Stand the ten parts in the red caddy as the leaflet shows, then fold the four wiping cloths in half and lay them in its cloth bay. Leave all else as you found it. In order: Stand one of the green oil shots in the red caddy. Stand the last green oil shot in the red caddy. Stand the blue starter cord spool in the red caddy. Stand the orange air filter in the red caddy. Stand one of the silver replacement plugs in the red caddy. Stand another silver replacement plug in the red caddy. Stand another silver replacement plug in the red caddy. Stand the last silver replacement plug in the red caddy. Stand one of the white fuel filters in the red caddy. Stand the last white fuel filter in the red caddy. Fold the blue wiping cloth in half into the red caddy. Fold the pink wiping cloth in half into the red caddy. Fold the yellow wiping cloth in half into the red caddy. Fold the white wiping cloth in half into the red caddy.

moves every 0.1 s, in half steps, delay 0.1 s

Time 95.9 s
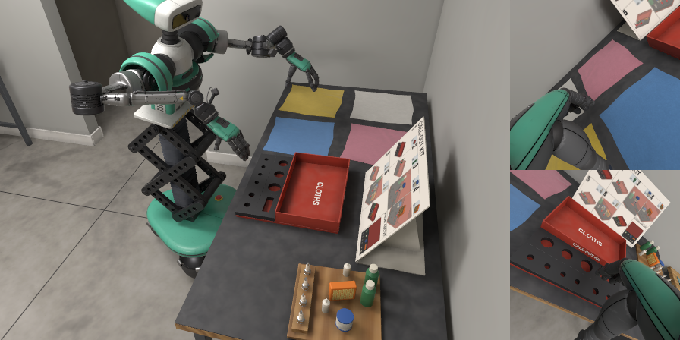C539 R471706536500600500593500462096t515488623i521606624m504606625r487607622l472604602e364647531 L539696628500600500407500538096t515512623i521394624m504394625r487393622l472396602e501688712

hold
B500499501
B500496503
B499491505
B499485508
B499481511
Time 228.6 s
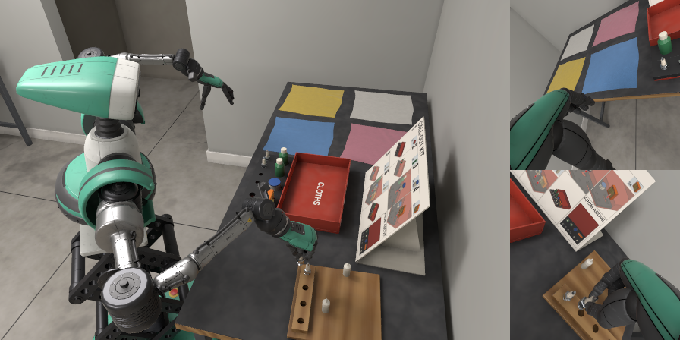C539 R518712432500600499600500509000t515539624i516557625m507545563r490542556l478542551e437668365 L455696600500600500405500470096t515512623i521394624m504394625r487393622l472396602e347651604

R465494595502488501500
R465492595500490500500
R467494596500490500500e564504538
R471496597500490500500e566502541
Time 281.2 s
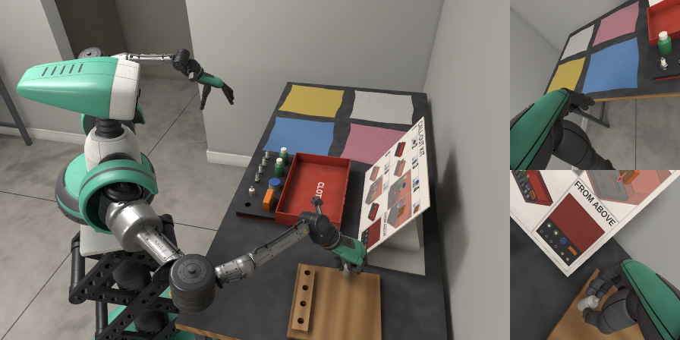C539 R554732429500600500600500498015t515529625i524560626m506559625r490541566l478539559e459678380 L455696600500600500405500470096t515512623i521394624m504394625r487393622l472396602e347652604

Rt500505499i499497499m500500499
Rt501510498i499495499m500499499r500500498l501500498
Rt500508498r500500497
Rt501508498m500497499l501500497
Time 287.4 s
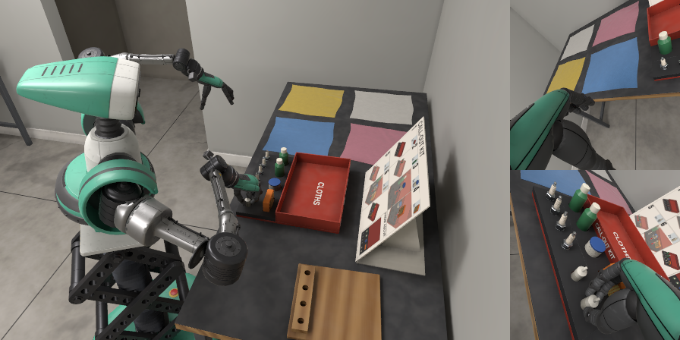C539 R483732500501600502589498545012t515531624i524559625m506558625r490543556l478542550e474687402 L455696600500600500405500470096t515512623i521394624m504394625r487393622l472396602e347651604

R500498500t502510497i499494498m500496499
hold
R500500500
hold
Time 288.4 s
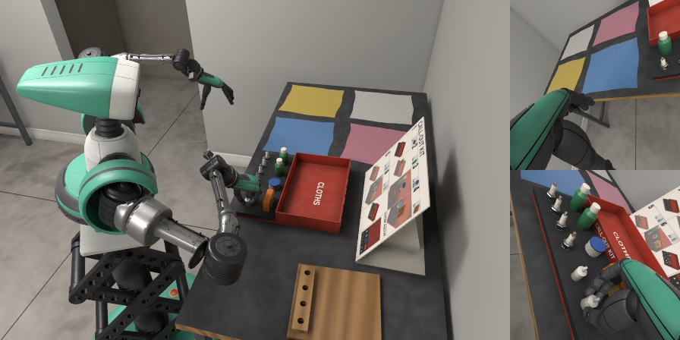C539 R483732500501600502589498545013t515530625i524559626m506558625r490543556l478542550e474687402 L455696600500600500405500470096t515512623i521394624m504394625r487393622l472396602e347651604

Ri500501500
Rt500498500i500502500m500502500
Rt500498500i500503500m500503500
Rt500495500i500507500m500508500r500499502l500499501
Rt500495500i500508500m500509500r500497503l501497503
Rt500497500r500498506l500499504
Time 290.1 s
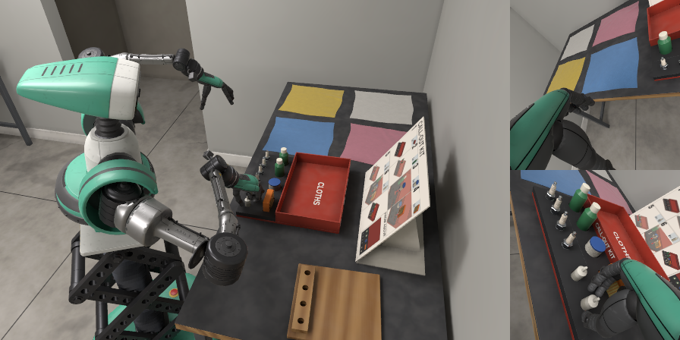C539 R483732500501600502589498545030t515524624i523569626m506569625r490540566l478539559e474687402 L455696600500600500405500470096t515511623i521396625m504395625r488395622l472397603e347652604

R498470499 L509504491t500488500i500513500m500512500r500512500
R500456500 L514506488t500488500i500511500m500512500r500512500l500504502
R500440500 L520508482t500494501i500502500m500502500r500506500l501506503
R500428503t500498500i500502500m500503500 L525510478t501478499i500511500m500507499r500506500l501508503
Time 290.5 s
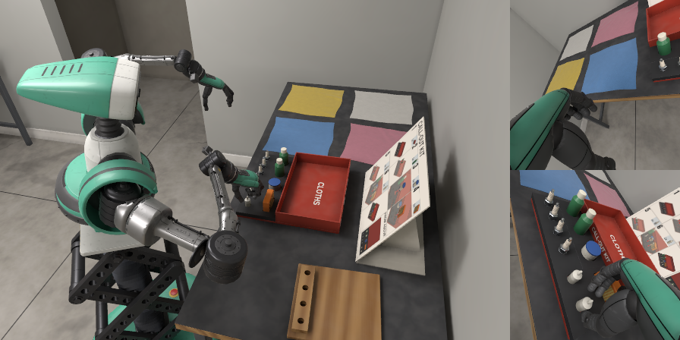C539 R483724500501600502589498545030t515524624i523569626m506569625r490540566l478539559e475684403 L457697598500600500405500470070t515496624i521411625m504410625r488410622l472404607e351655606

R502422511t500492500i500508500m500509500 L531512473498502499500t500497500i500503500m500504500r500503500
R504426525t500487500i500513500m500514500e520466534 L535514471497506498500t500487499i500507500
R510450548503500502500t500483500i500517500m500517500e522474552 L537516468497510498500t499508500i500498500
R516474572t500482500i500518500m500517500 L540518467495512497500
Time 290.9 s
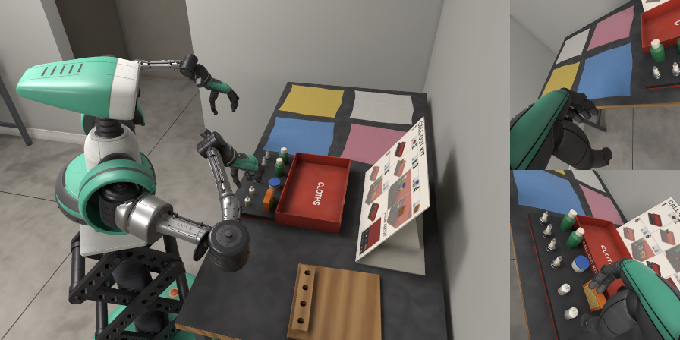C539 R484709503501600502589498545049t515515625i523579626m506580625r490540566l478539559e479678410 L464700592501600498404500473054t515484624i521417626m504415625r488414622l473412609e360665610

R519490581506498502500t500481500i500517500m500517500 L540518467495512497500
R519494584t500482499i500516499m500517500 L537516468495512497500t500503500
R517496580506500502500t500487498i500511499m500513500 L532514471495512497500
R516496575506500502500i500506499 L527510475497510498500
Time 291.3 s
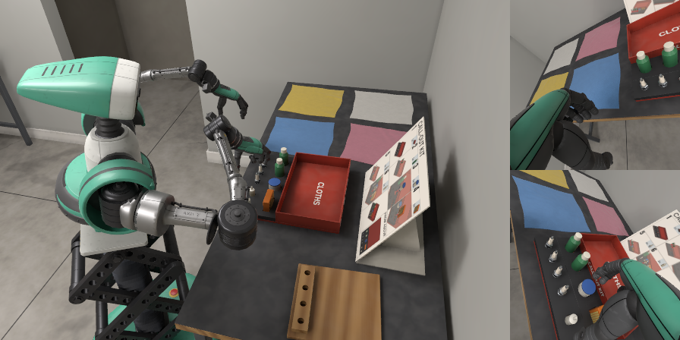C539 R488707521500600505589498546095t515492624i524602625m506602626r490540566l478539559e482678426 L472704585503600494402501481062t515492625i521415626m504415625r488414622l473412609e370677612

R514496564i500502499 L521508480497508498500
R512496550503500500500 L516508484
R507498532503500500500 L511504491498504499500
R503498519i500501500e501494513 L506502495
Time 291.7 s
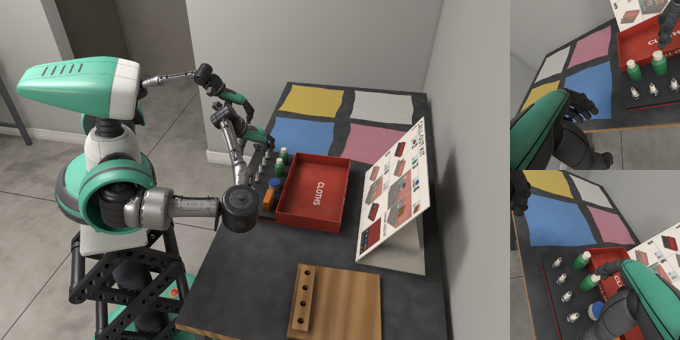C539 R491706533498600508589498546096t515488623i524605624m506606626r490540566l478539559e483678436 L476706581503600492401502486062t515492625i521415626m504415625r488414622l473412609e374681611

R501498508503500500500 L502500497
R500498503
hold
hold
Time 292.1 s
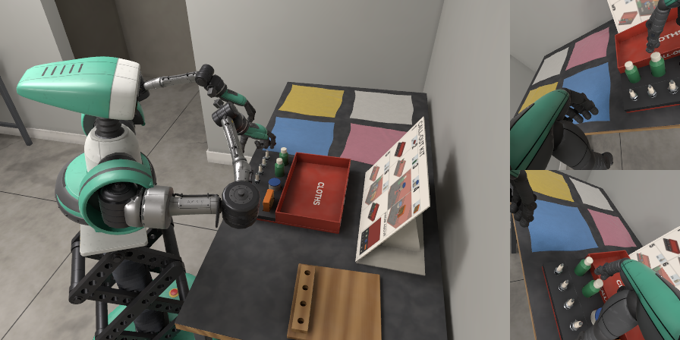C539 R491706535499600509589497546096t515488623i524606624m506606626r490540566l478539559e483677436 L477706581503600492401502487062t515492625i521415626m504415625r488414622l473412609e375682611

hold
Ri499500500r500499505l501499501
Ri498500500m499500500r499501525l501497515
Ri498500500m498500500r497526550l499510538
Rr496559549l495542546
Ri499500500r498559529l492565527
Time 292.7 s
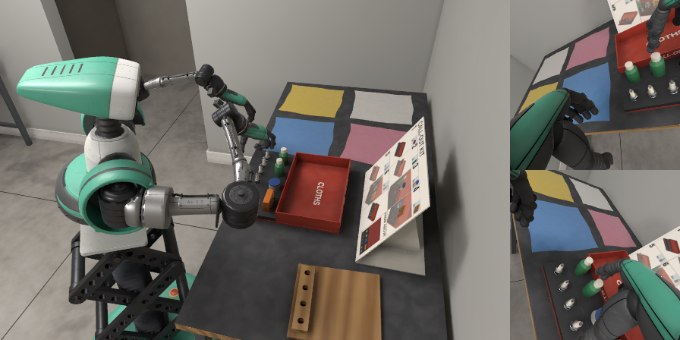C539 R491706535499600509589497546096t515488623i522606624m505606626r489550606l479540587e483677436 L477706581503600492401502487062t515492625i521415626m504415625r488414622l473412609e375682611

Rr500543506l492555505
Rr501518498l498528494
Rr500508499l500509496
Rr500503499 B500502499
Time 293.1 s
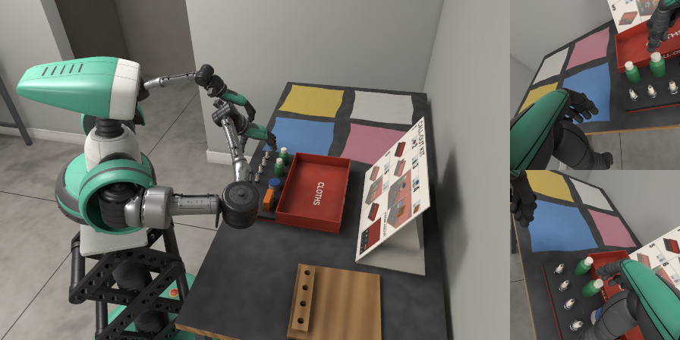C539 R491706535499600509589497546096t515487623i521606624m504606626r487605622l471603603e483677436 L477706581503600492401502487062t515492625i521415626m504415625r488414622l473412609e375682611

B502507495
B504516489
B507525483
B509533478
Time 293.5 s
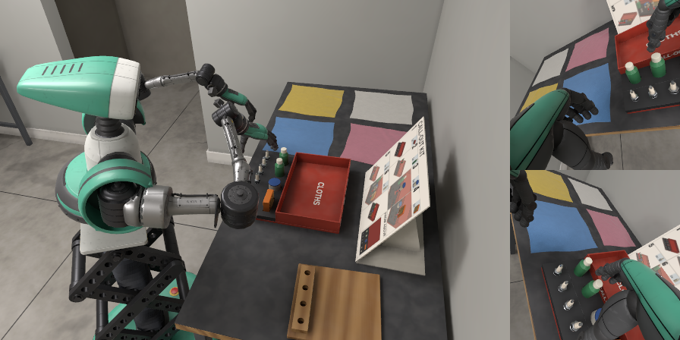C539 R492706536499600509590497544096t515487623i521606624m504606626r487607621l472604602e481677440 L479705582503600492401502489062t515492625i521415626m504415625r488414622l473412609e378682618

B512539473
B513546468
B515552464
B517558460
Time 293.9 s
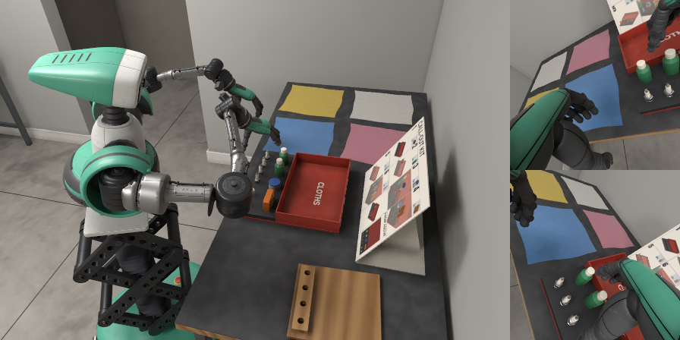C539 R496706546500600509593497536096t515487623i521606624m504606626r487607621l472604602e477677450 L487706592502600492400502498062t515492625i521415626m504415625r488414622l473412609e390682637

B519562457
B520565455
B520567454
B521569453
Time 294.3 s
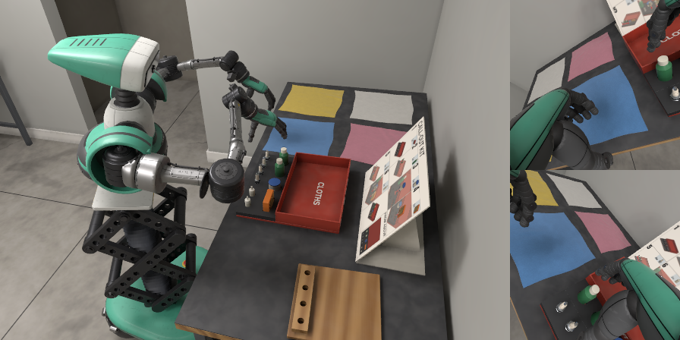C539 R503706559501600509597497524096t515487623i521606624m504606626r487607621l472604602e472677467 L500706606501600491401502511062t515492625i521415626m504415625r488414622l473412609e411682663

B521569452
B521568452
B520566454
B519564456
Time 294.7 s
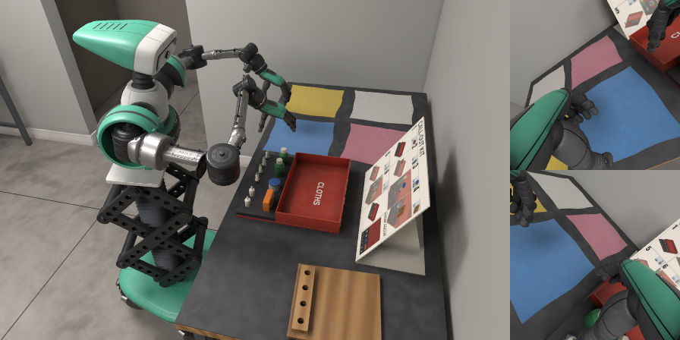C539 R513706572502600509599497510096t515487623i521606624m504606626r487607621l472604602e469677485 L517706619500600491403502525062t515492625i521415626m504415625r488414622l473412609e436682688

B517560459
B516555462
B514549466
B513543470
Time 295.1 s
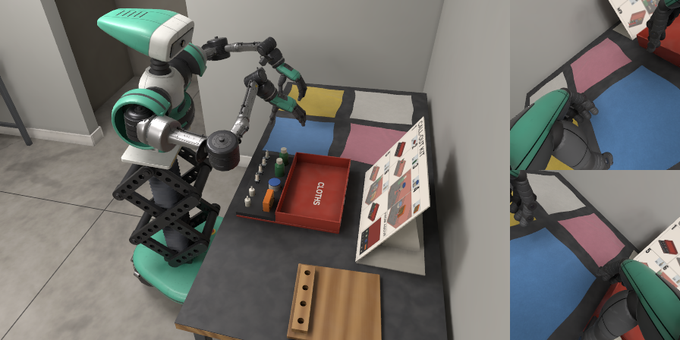C539 R523706581503600508600497498096t515487623i521606624m504606626r487607621l472604602e469677500 L532706628499600491407502536062t515492625i521415626m504415625r488414622l473412609e459682705

B510537475
B508529480
B505521486
B503512491
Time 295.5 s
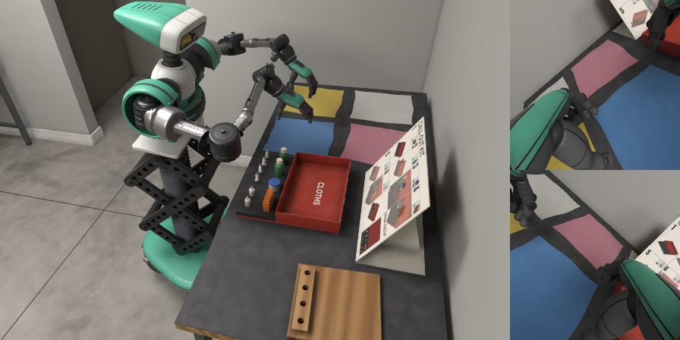C539 R530706586503600508600497491096t515487623i521606624m504606626r487607621l472604602e470677508 L542706632498600491409502542062t515492625i521415626m504415625r488414622l473412609e473682713

hold
hold
hold
hold
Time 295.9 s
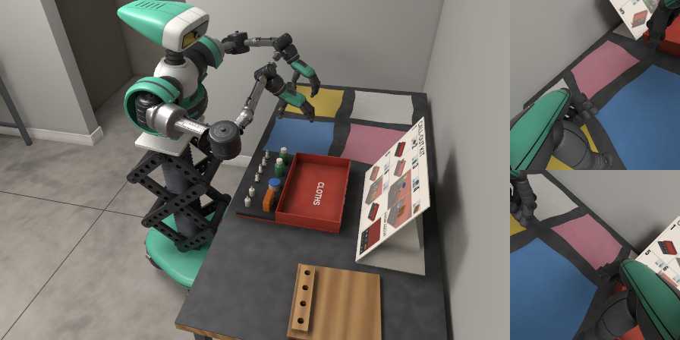C539 R530706586504600508599497490096t515487623i521606624m504606626r487607621l472604602e469677508 L543706632498600491410502543062t515492625i521415626m504415625r488414622l473412609e474682714

hold
hold
hold
hold
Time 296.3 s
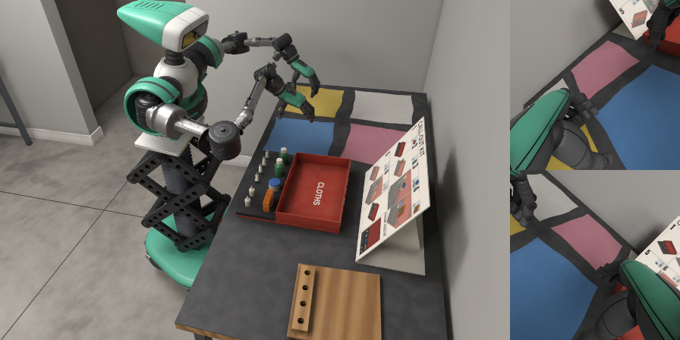C539 R530706587504600508599497490096t515487623i521606624m504606626r487607621l472604602e469677508 L543706632498600491410502543062t515492625i521415626m504415625r488414622l473412609e474682714

R498504499t500509502i500496502m500496500r500496500l500497501 L498504499
R500510500t500515502i500491502m500491500r500490500l500493504 L500510500
R501518498t500516501i500488501m500489500r500488500l500492504 L501518498
R501528496t500511500i500488500m500489500r500488500 L500528497
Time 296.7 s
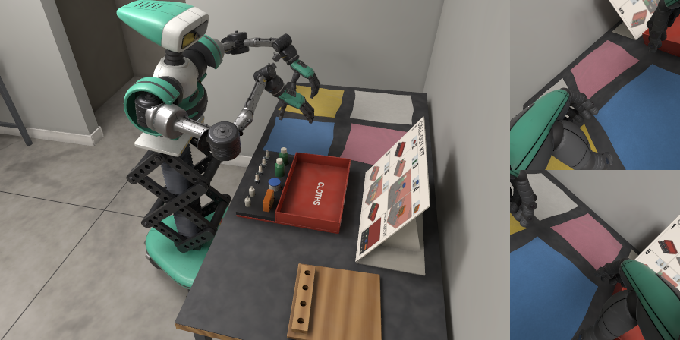C539 R530707586504600508599497490086t515498625i521599626m504600626r487600621l472600605e469678508 L543707632498600491410502543062t515492625i521415626m504415625r488414622l473412609e473682714

R502540494t500504500i500490500m500489500r500488500l501494503 L499538494
R502548494t500504500i500497500m500495500r500495500l501493503 L501546496
R502550494i500496500m500495500r500495500l501493502 L501552496
R500554493500498500500m500496500r500498500 L501554496
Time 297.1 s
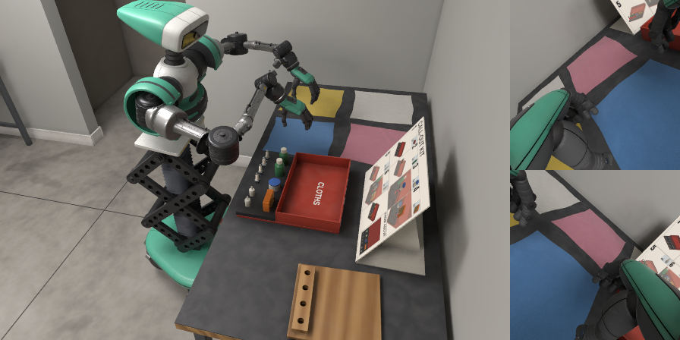C539 R530716585504600508599497490067t515506625i521589626m504589626r487588621l473591609e467683507 L543716631498600491410502543062t515492625i521415626m504415625r488414622l473412609e472684714

R502554494l500498500 L501554496
R501556496t500507500i500498500e492518494 L501554496498498499500
R500554497t500501500i500499500 L500554497
R500550497t500506500i500497500m500498500 L500550497
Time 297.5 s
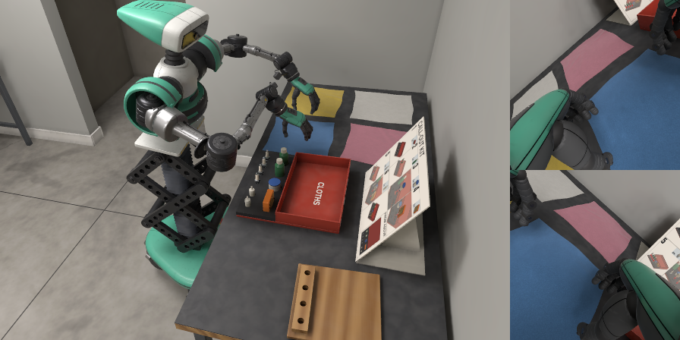C539 R531728584503600508600497491059t515511625i521585626m504585626r488586621l473588609e466687506 L543728630499600491410503543062t515492625i521415626m504415625r488414622l473412609e471687714

R501542498t500497500i500500499m499500500 L500540497
R500534500i500501500m500501500 L498534499
R500522500 L500522500
R498514499 L499514502
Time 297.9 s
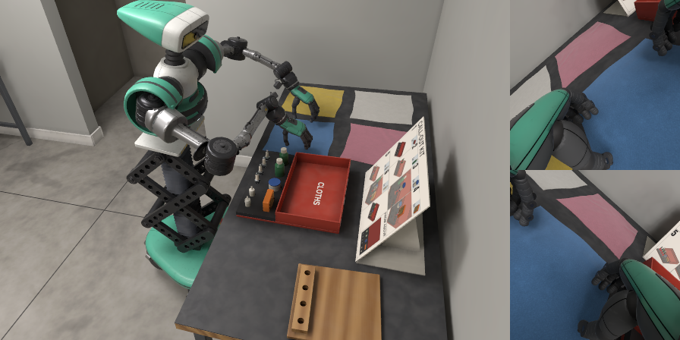C539 R531736584503600508600497491061t515509625i521585625m504585626r488586621l473588609e464691506 L543736630499600491410503543062t515492625i521415626m504415625r488414622l473412609e471689714

hold
hold
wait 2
R500500500
R500502500 L500502500
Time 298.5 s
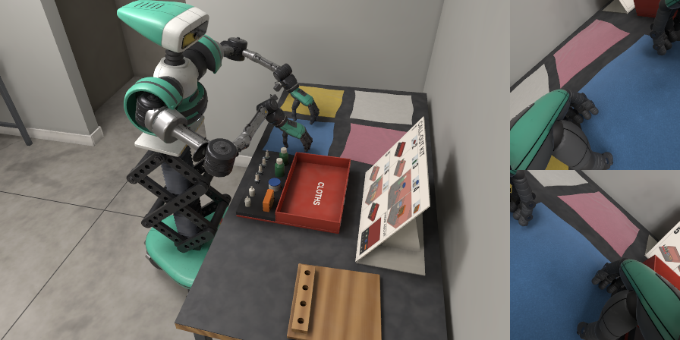C539 R531738584504600508600497491062t515509625i521586626m504586626r488586621l473588609e464691506 L543738630499600491410503543062t515492625i521415626m504415625r488414622l473412609e471689714

R500506500 L501504498
R499506502 L501506498
R499506502 L500506500
R500506500 L498508499
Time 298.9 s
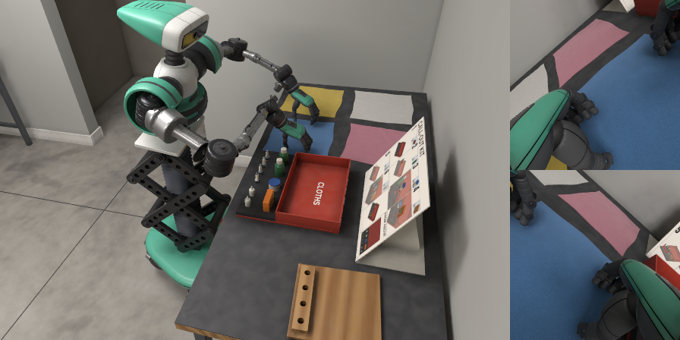C539 R531739584504600508600497491062t515509625i521586626m504586626r488586621l473588609e464692506 L544739630499600491410503543062t515492625i521415626m504415625r488414622l473412609e471690713

R500506500 L498508499
R500506500 L498506499
R499506502 L500506500
R499508502 L500508500
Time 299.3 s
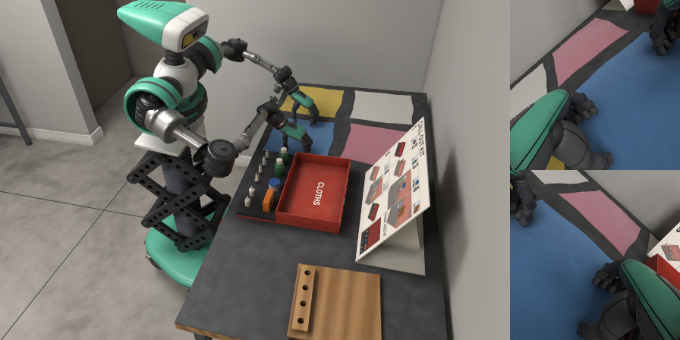C539 R531740584504600508600497491062t515509625i521586626m504586626r488586621l473588609e464692506 L543740630499600491410503543062t515492625i521415626m504415625r488414622l473412609e471690713

hold
hold
Rm500499500
Rt501499500 Lt501500500
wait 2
L500508500502500501500
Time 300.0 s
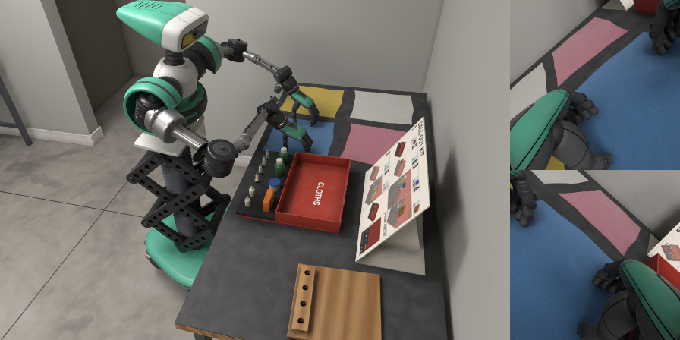C539 R531740584504600508600497491062t515508624i521586626m504585625r488586621l473588609e464692506 L543740630498600491410502543062t515492624i521415626m504415625r488414622l473412609e471690713

R500506500500500503500 L500506500502500504500
L500506500502500504500
Rm499499500
hold
